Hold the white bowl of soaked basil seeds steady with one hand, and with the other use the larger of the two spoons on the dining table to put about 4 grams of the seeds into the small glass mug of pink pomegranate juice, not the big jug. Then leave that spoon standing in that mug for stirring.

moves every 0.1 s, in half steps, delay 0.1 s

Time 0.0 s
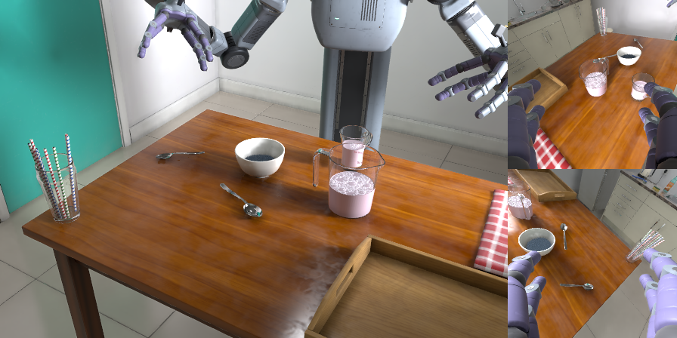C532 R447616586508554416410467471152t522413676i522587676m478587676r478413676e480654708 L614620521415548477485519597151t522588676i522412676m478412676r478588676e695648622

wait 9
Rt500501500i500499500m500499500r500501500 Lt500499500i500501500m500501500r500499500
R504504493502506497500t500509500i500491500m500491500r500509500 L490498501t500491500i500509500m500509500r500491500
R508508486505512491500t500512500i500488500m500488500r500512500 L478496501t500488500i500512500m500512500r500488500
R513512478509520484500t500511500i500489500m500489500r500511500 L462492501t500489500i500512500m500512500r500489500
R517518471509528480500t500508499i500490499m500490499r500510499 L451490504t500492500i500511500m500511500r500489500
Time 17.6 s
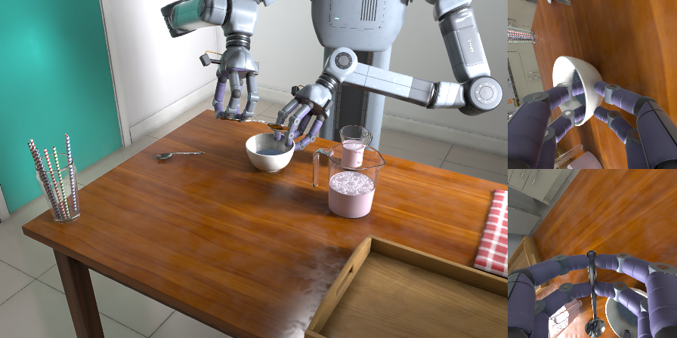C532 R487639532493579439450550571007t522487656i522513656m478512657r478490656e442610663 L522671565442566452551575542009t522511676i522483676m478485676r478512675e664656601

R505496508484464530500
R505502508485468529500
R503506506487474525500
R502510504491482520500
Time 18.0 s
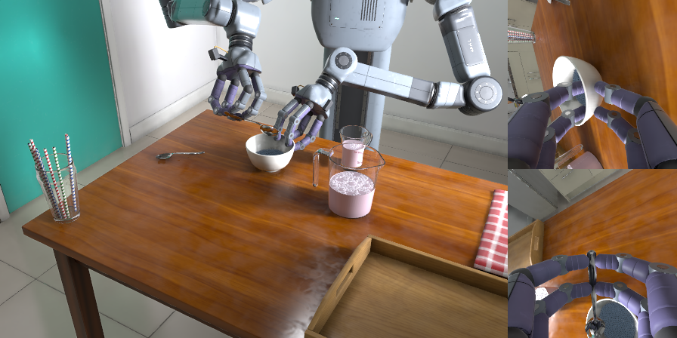C532 R488639533492570429425543551007t522487656i522513656m478512657r478490656e440606671 L522671565442566452551575542009t522511676i522483676m478485676r478512675e664656601

R502510504494488510500
R501508503498494503500
hold
hold
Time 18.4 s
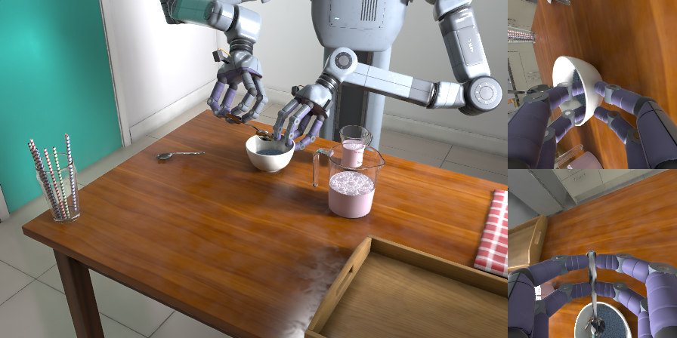C532 R488640534493568427420540545007t522487656i522513656m478512657r478490656e439605673 L522671565442566452551575542009t522511676i522483676m478485676r478512675e664656601

Ri500495497m500495497r500503498
R500500500
R502508501501502503500
R504516500501506505500
R506526501502508508500
R506534501504508509500
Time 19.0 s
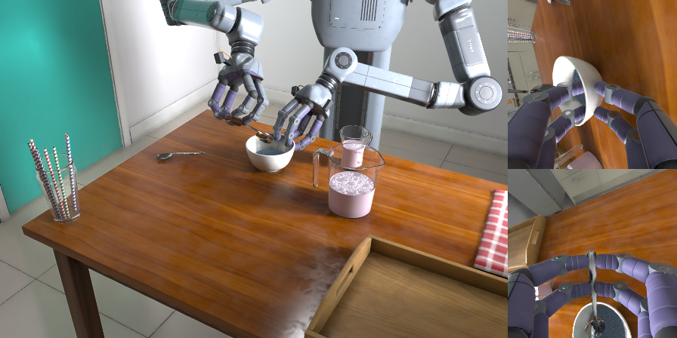C532 R488642534490568428420538547007t522487656i522513656m478512657r478489656e440606672 L522671565442566452551575542009t522511676i522483676m478485676r478512675e664656601

R507538504504508509500
R507536504502506508500
R504530505501504505500
R501526505
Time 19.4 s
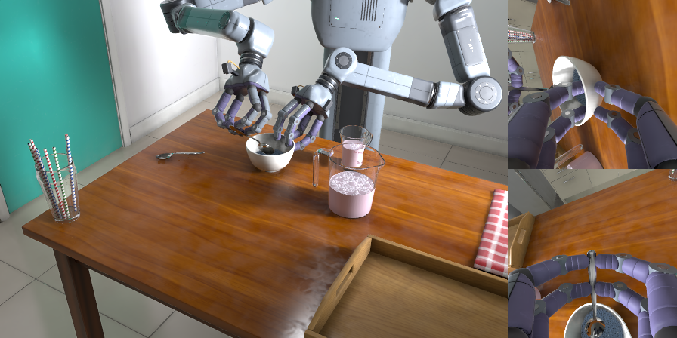C532 R489650534482569430421532552007t522487656i522513656m478512657r478489656e441611669 L522671565442566452551575542009t522511676i522483676m478485676r478512675e664656601

R500522504503502499500
R498520503504500498500
R498518503503500495500
R497516505503500495500
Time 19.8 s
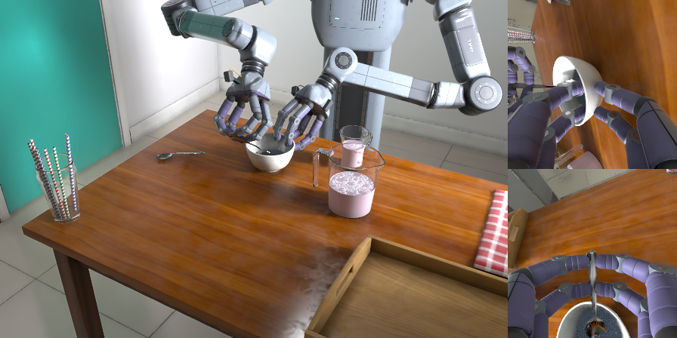C532 R489655535481570431421531553007t522487656i522513656m478511657r478489656e442612669 L522671565442566452551575542009t522511676i522483676m478485676r478512675e664656601

R498512508505500496500
R498510511506500494500
R500510512505500491500
R499508513505500491500
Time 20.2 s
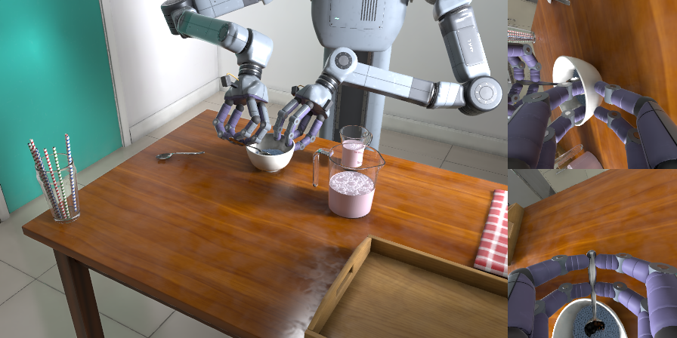C532 R489659537485574434423533555007t522487656i522513656m478511656r478489656e441611671 L522671565442566452551575542009t522511676i522483676m478485676r478512675e664656601

R497508512507500492500
R495506509511500490500
R492506502515500483500
R490506494519502479500
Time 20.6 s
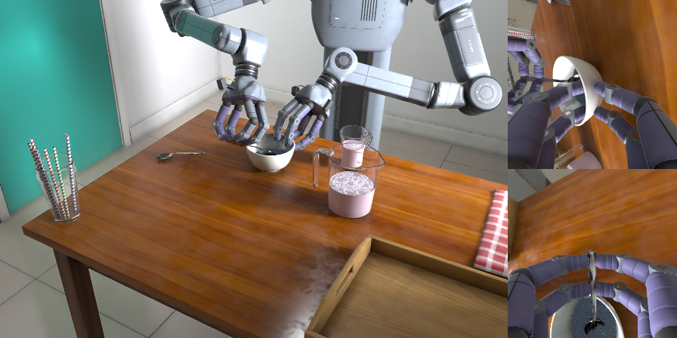C532 R489661540489578438425535556007t522487656i522513656m478511656r478489656e441610672 L522671565442566452551575542009t522511676i522483676m478485676r478512675e664656601

R489506487522502478500
R491504483525502478500
R492500482527504479500
R494498478529504482500 Lm500505498
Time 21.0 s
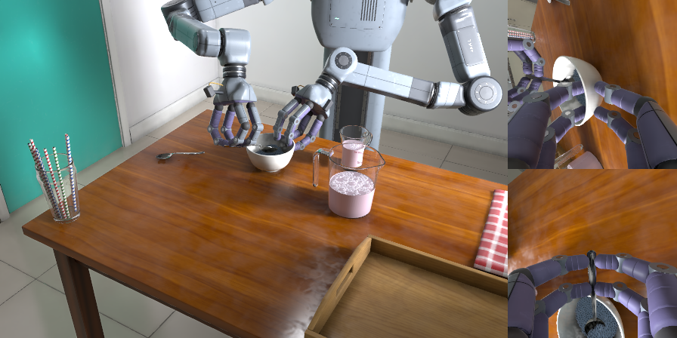C532 R487662538502587451432536563007t522487656i522513656m478511656r478489656e442613666 L522671565442566452551575542009t522511676i522483676m478485676r478512675e664656601

R495496476529504487500
R499492478528506491500
R500492481524504495500
R501492487518502497500
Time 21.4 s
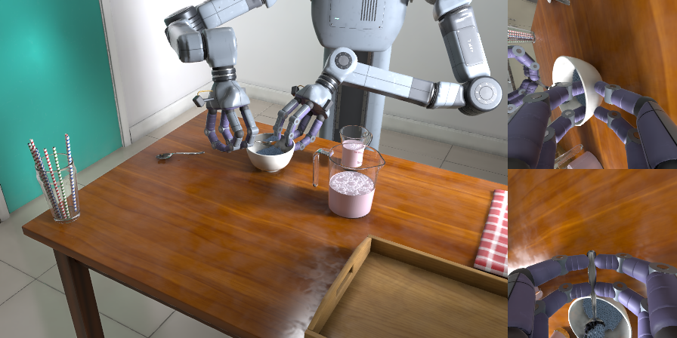C532 R486661533511596473438528574007t522487656i522513656m478511656r478489656e448617649 L522671565442566452551575542009t522511676i522483676m478485676r478512675e664656601

R500496496510502499500
hold
hold
hold
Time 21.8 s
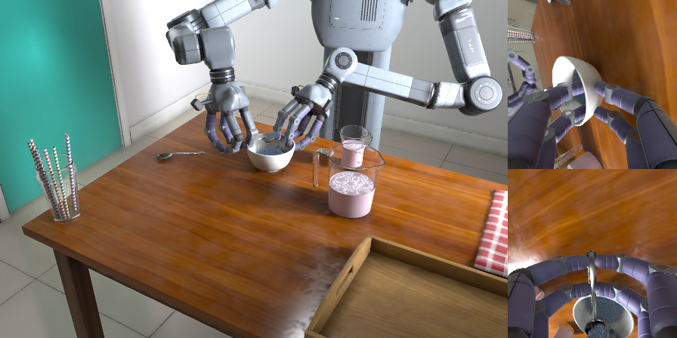C532 R486661532511597479439523576007t522487656i522513656m478511656r478489656e449617646 L522671565442566452551575542009t522511676i522483676m478485676r478512675e664656601

hold
hold
R502494501495500504500
R501488503489498510500
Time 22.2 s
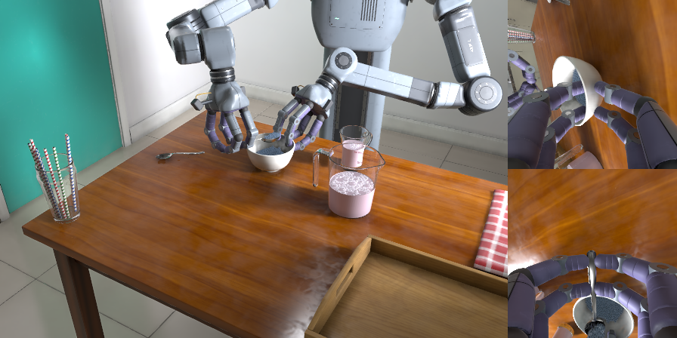C532 R486661532511597479439523576007t522487656i522513656m478511656r478489656e449617646 L522671565442566452551575542009t522511676i522483676m478485676r478512675e664656601

R503482506482498515500
R502478508477498519500
R504476509475498522500
R505476508474498524500
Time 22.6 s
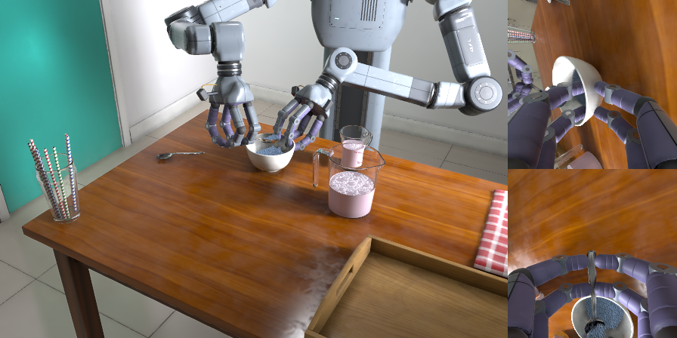C532 R486658533501594467435526572007t522487656i522513656m478511656r478489656e447615651 L522671565442566452551575542009t522511676i522483676m478485676r478512675e664656601

R505478508474498524500
R507478509477498523500
R512484512479498525500
R515488514479500527500
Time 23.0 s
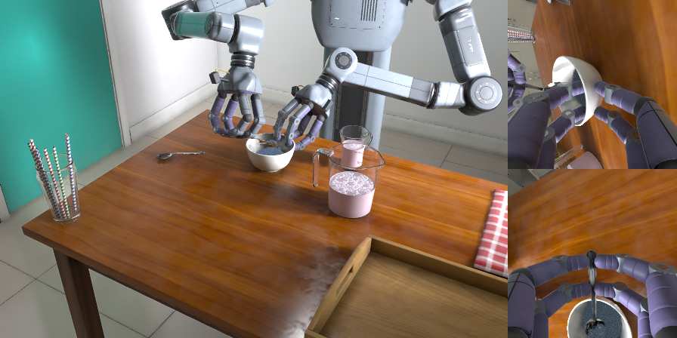C532 R487652534483584448429526565007t522487656i522513656m478511656r478489656e443612659 L522671565442566452551575542009t522511676i522483676m478485676r478512675e664656601

R517494515483504529500
R520496514485506529500i500494496r500502499
R518500508489506523500
R511502504492506518500
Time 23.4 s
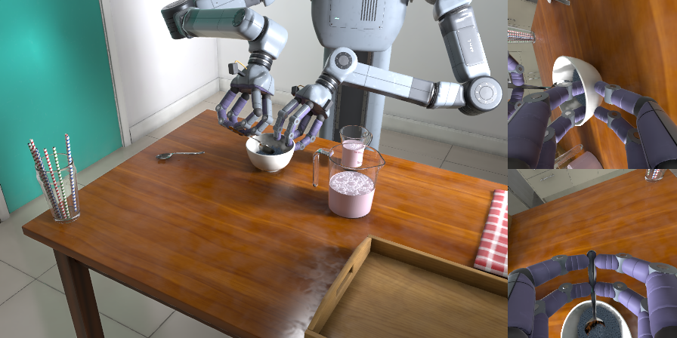C532 R490650537466571438426520564007t522487656i522512656m478511656r478489656e444613658 L522671565442566452551575542009t522511676i522483676m478485676r478512675e664656601

R504504498
R496506491504502500500
R489508487510502492500
R488508486511500486500
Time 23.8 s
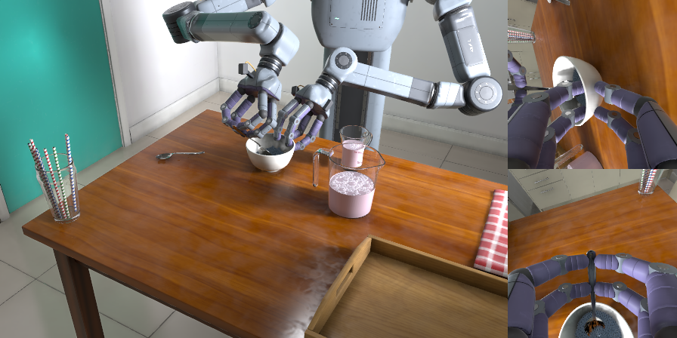C532 R490651536461569439426516566007t522487656i522512655m478511656r478489656e445614655 L522671565442566452551575542009t522511676i522483676m478485676r478512675e664656601

R485508486513500482500
R484508488517500480500
R484512488518500478500
R484516488519500476500
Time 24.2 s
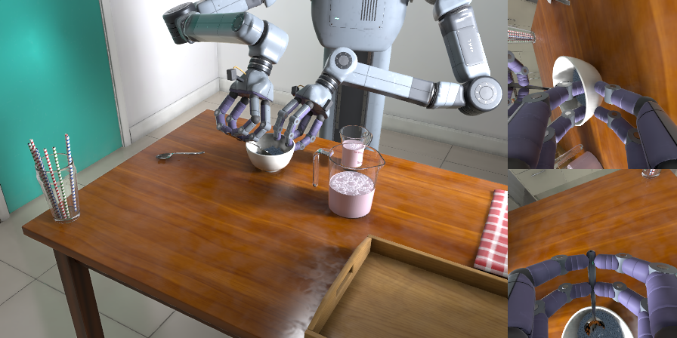C532 R487654533471580447429519568007t522487656i522512655m478511656r478489656e445614654 L522671565442566452551575542009t522511676i522483676m478485676r478512675e664656601

R487518490521500473500
R489518491521500473500
R491516492521500473500
R492516493522500471500
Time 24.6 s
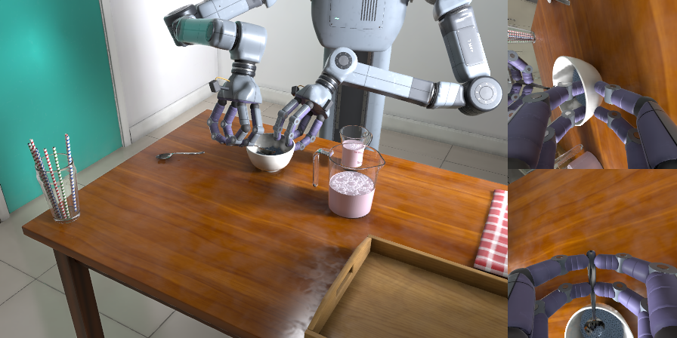C532 R485658531485590459433521571007t522487656i522512655m478511656r478489656e446615652 L522671565442566452551575542009t522511676i522483676m478485676r478512675e664656601

R499510497519500472500
R503504502518500473500
R507502504515498479500
R506500501511498486500i500495497m500496497r500503499
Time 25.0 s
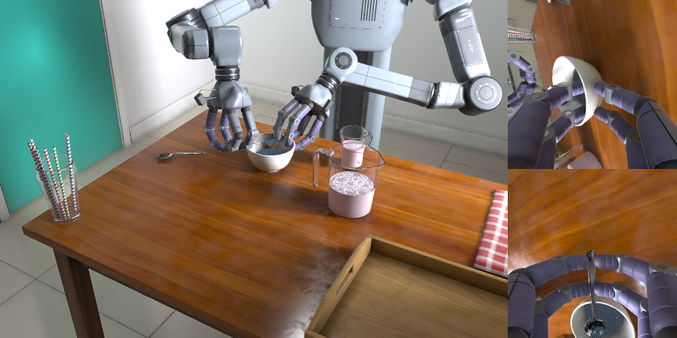C532 R485661532507596475438524574007t522487656i522512655m478511656r478489656e449618647 L522671565442566452551575542009t522511676i522483676m478485676r478512675e664656601

R503500502507500492500
hold
hold
hold
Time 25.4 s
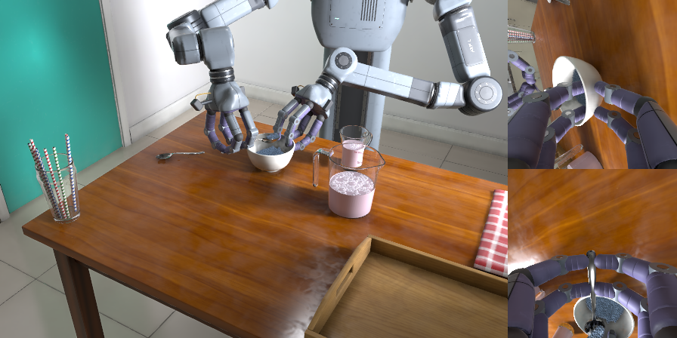C532 R486661532512597479439524575007t522487656i522512655m478511656r478489656e450618646 L522671565442566452551575542009t522511676i522483676m478485676r478512675e664656601

hold
hold
R502492501495500504500
R503482502488498509500
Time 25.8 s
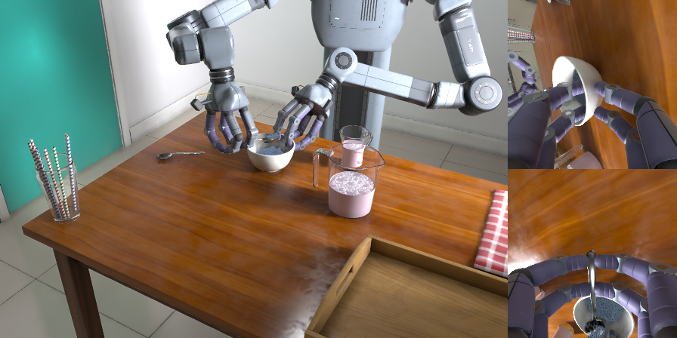C532 R486661532512597478439524575007t522487656i522512655m478511656r478489656e449618647 L522671565442566452551575542009t522511676i522483676m478485676r478512675e664656601

R504472505480496514500
R505464508475496518500
R508460507473496519500
R508460507473494519500
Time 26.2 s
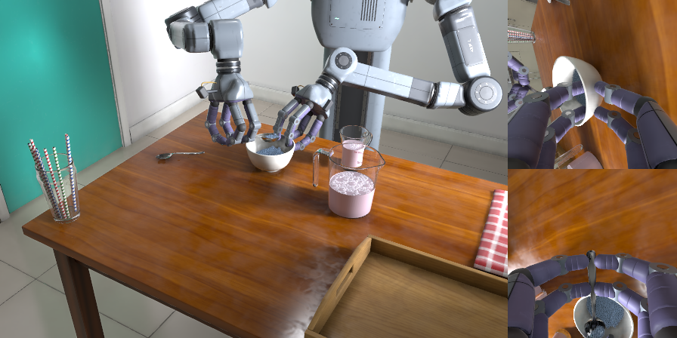C532 R486655532503594466435528570007t522487656i522512655m478511656r478489656e447616652 L522671565442566452551575542009t522511676i522483676m478485676r478512675e664656601

R508462507473494519500
R506462506473494519500
R506464506473496519500
R506470506473496519500
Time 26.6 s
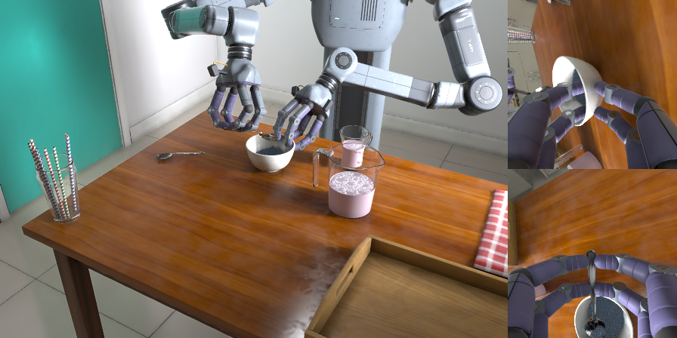C532 R487646533490582444427532560007t522487656i522512655m478511656r478489656e442610661 L522671565442566452551575542009t522511676i522483676m478485676r478512675e664656601

R508490507479496516500
R508508507484498511500
R506526506490498508500
R506536506494498506500
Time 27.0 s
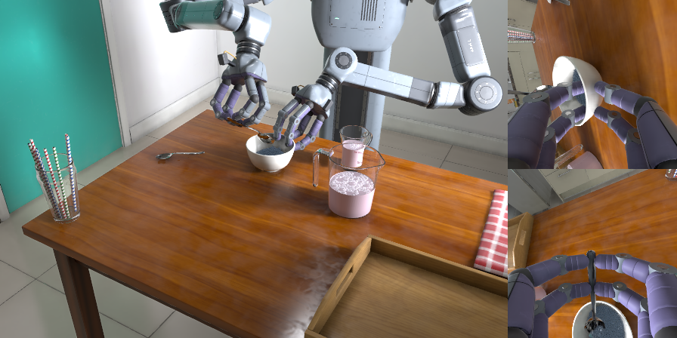C532 R488644534484573433422532554007t522487656i522512655m478511656r478489656e441609666 L522671565442566452551575542009t522511676i522483676m478485676r478512675e664656601

R504538505495500504500
R504534505498500503500t500503498i500496498
R501528505
R501524505
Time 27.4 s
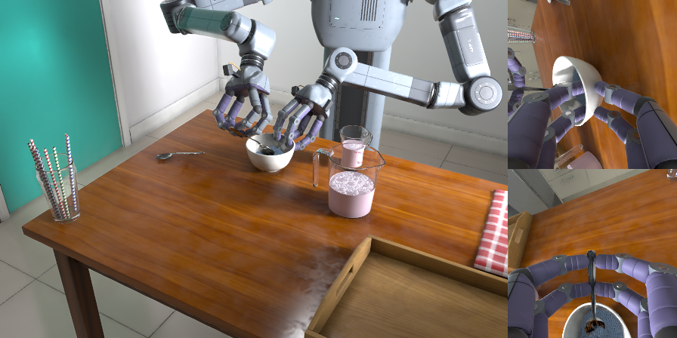C532 R489652535481569431421531552007t522487656i522512655m478511656r478489656e441610668 L522671565442566452551575542009t522511676i522483676m478485676r478512675e664656601

R500520504501500498500
R497518505503502495500
R497518505504502493500
R496514507506500494500
